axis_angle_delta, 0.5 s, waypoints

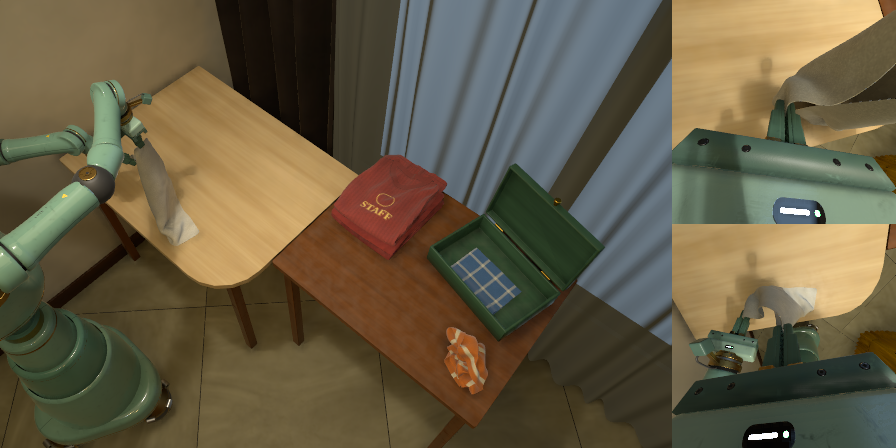R 564 14 393, 13 1 -99, 3 -100 -1, 2. L 565 132 212, 57 -24 -79, -40 -92 -1, 2. Base. Camera 131 -1100 1615, 42 34 -84, 65 -76 2

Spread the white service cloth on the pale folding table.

right position: -0.6 -2.9 1.0; rotation: -0.13 -0.01 0.99 17.9; gripper: 0.0
left position: -0.8 -0.2 4.6; rotation: 0.33 0.45 -0.83 14.2; gripper: 0.1
base: 0.0 0.0 0.0
